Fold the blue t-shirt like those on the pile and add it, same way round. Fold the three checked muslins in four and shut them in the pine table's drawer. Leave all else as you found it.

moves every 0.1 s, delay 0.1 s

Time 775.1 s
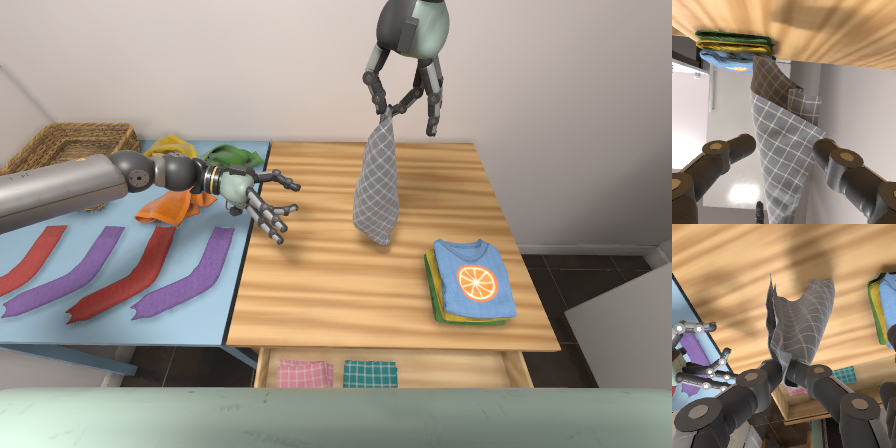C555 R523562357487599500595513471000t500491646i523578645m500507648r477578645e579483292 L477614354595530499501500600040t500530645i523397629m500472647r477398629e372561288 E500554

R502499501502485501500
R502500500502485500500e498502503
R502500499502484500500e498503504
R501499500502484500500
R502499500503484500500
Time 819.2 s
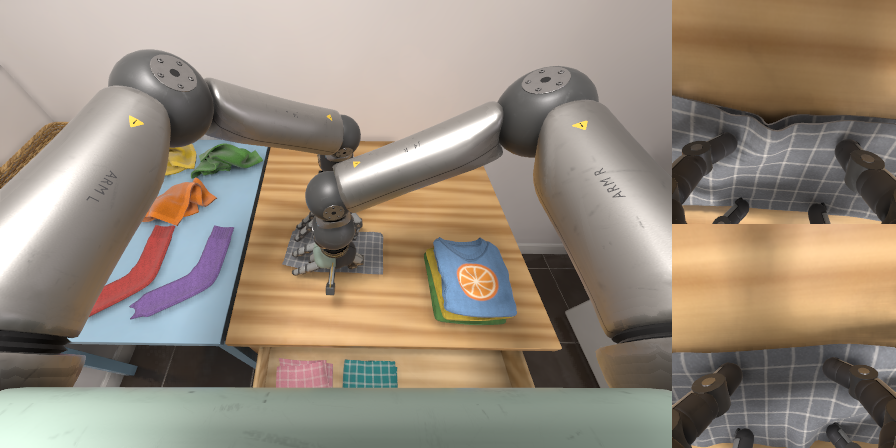C555 R501654332501598520400501502057t500460646i523598633m500535646r477601630e562547326 L502654355501598481600499498070t500547646i523400631m500459647r477400631e453542325 E500554

Rt500480498m500526499 Lt500508499m500482498
Rt500478498m500529498 Lt500502499i500497497m500487498
Rt500480497m500527497
Rt500490499i500504496m500523497 Lm500496500
Rt500491499 Lm500498500
Rm500524497 Lt500498501i500498498m500501501
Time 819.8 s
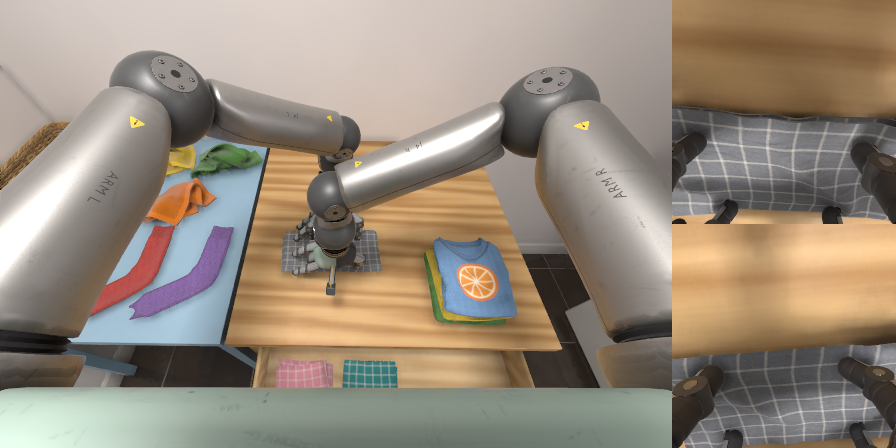C555 R501654332501598519400500502081t500448645i523598634m500546646r477602629e563547326 L502655355500598481600499498103t500558644i523400631m500437645r477398629e453542325 E500554

Rm500524497 L498502498t500494501i500499499m500510502r500502502
Ri500504496m500525497 Lt500490501i500502502m500516502r500505504
Rm500525497 L499502498t500489501i500505504m500519502r500506505
Rt500489499m500525497 L500502499i500507505r500506505
Rt500488499m500525496 L500502499i500507505r500506505
Ri500504497m500525496 Li500507505m500508501r500507505
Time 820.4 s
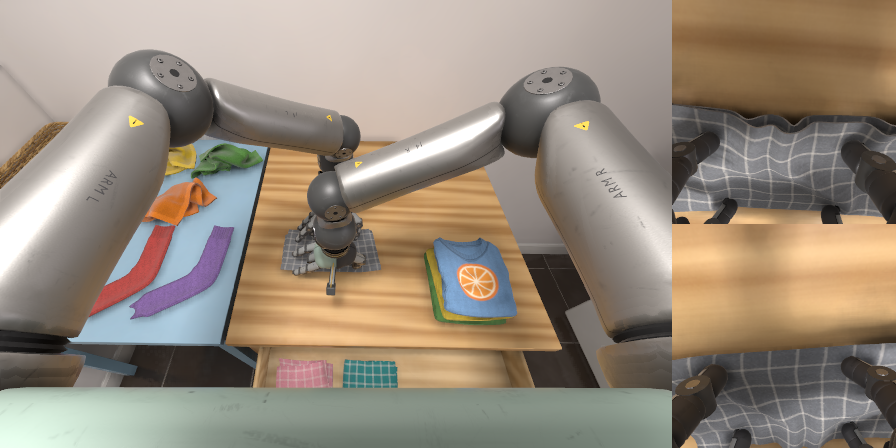C555 R501654333501598520400500502081t500450645i523597634m500549646r477602629e563547326 L502654355500598481600499498085t500550645i523405636m500448647r477403634e453542325 E500554

Rt500487499m500525496 L499502499t500498500i500507504m500504501r500507504
Rt500486499m500526496 Li500503502m500503500r500506504
Ri500504496 L498502499500500500500i500499499m500502500r500504502
R500502498500500500500 L498501499r500499500
Rt500485498i500504497m500526496 L498501499i500496497r500496497
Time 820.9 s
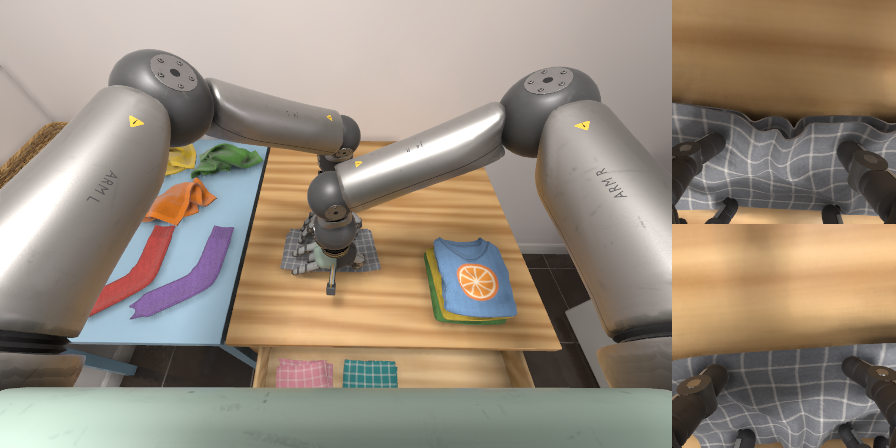C555 R501654332501598519400500502081t500450645i523600632m500549647r477602629e563547326 L501654355500598481600500498080t500548645i523412640m500451647r477412640e454542325 E500554

Rt500484498i500503498 L497501499i500495496r500494496
Ri500504497m500526495 L497502499i500494496r500494496
Rt500483497i500501499 L497502499500500500500i500494496r500494496
Lt500498499i500495497m500499500r500495497
Rt500482497 L498501499i500497498r500497497
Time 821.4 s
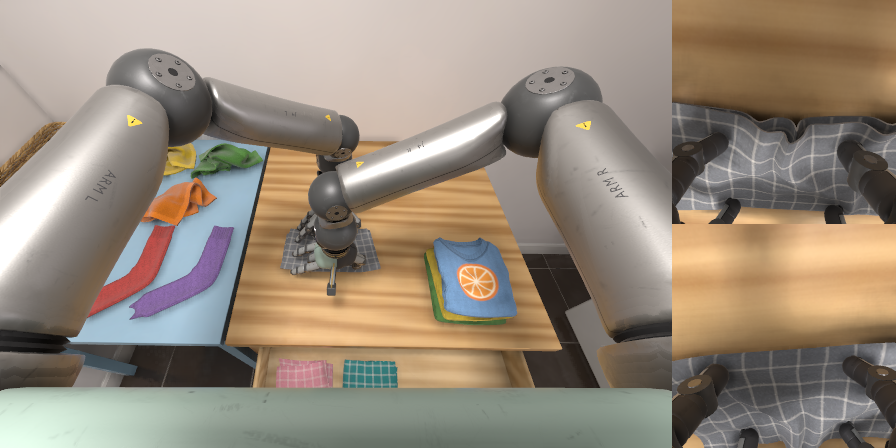C555 R501654332500598520400500502082t500450645i523602630m500550647r477602629e563547326 L501654355500598481600500498078t500548645i523405635m500453647r477405635e453542325 E500554

R499502499499500500500 Li500498498m500499500r500498498
Rt500481497m500527495 Lt500498500i500497498r500498498
R500502498500500500500
Rt500481497 L499502499m500499500
Rt500480496m500527494 Lt500498500m500500501r500499499
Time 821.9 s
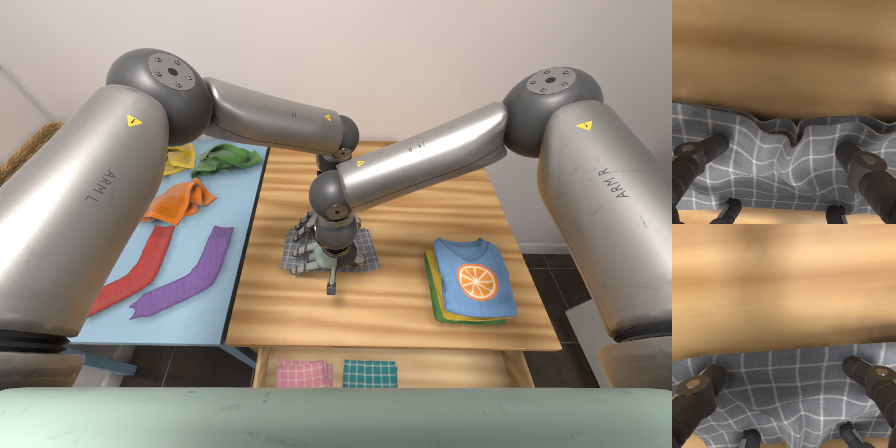C555 R501654332500598519400499502082t500450645i523602629m500550647r477602629e564547326 L500654355499598481600500498076t500546645i523401632m500453646r477401632e453542325 E500554

hold
hold
Rt500479497m500528494
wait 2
R500498499t500496500m500505499 L499498499t500495500i500501501m500505500
R500495499t500504500m500496500 L499494499t500492500i500504504m500511500r500503503
